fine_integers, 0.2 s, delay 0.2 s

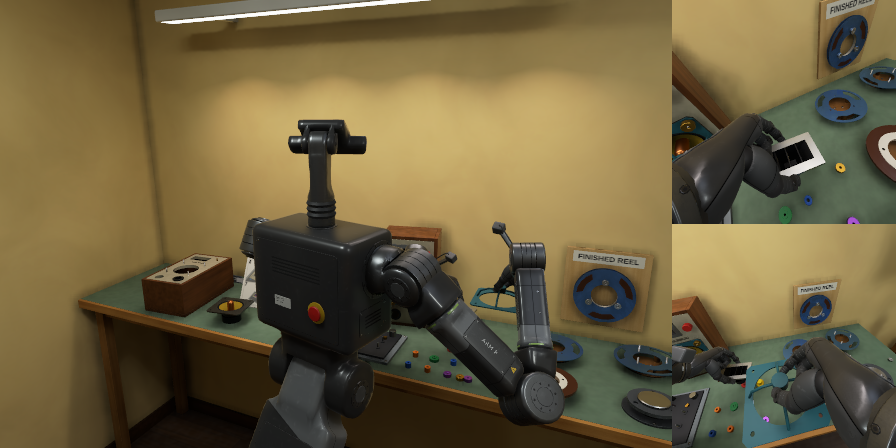R 399 -263 313, 17 62 -76, 97 -26 0, 12, tips 15 29 124, 15 67 125, 7 45 63, -10 43 56, -22 42 51. L 505 -87 167, 5 -42 -91, -99 -11 0, 35, tips 15 -12 124, 15 -80 125, 6 -45 63, -10 -42 56, -22 -42 51. Base. Camera -841 -747 836, 74 62 -26, 64 -77 -2
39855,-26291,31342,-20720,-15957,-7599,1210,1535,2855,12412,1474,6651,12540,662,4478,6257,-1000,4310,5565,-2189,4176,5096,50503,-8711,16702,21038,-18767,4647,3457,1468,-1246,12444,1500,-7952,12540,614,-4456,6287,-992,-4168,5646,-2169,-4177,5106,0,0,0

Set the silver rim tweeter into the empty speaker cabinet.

39824,-26294,31373,-20729,-15971,-7608,0,1536,3855,12112,1629,5541,12215,663,4483,6254,-1012,4337,5540,-2132,4110,5105,45296,-6211,22365,19982,-19634,4341,1907,1613,-3426,12128,1643,-5905,12238,614,-4458,6278,-997,-4356,5559,-2132,-4181,5087,-4,2,0
